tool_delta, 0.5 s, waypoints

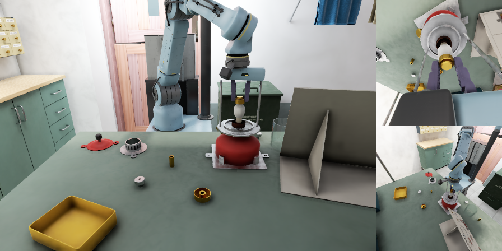R 136 204 701, 0 100 -1, 96 0 -27, 27. Base. Camera 405, -1 39 92, 100 3 0

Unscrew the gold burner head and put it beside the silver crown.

R514502499500500598515 B500500500
